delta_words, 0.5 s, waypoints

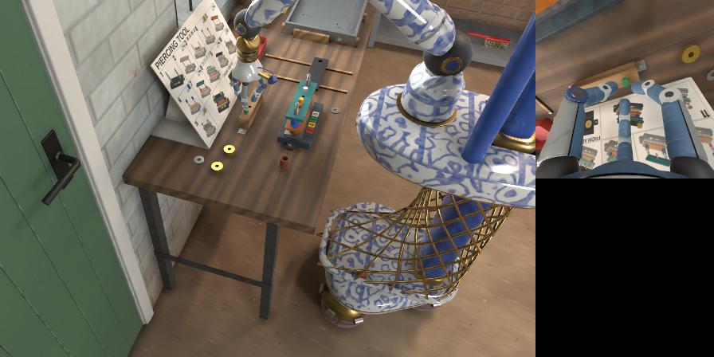R -20 885 1084, 0 100 0, -92 0 -39, 24, tips 0 -20 147, 17 10 147, -17 10 147. Base. Camera 1745, 4 75 66, 100 -5 0

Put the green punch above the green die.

R left 3 down 20 near 1 tipaway 0t500501500i499499500m500500500 B500500500
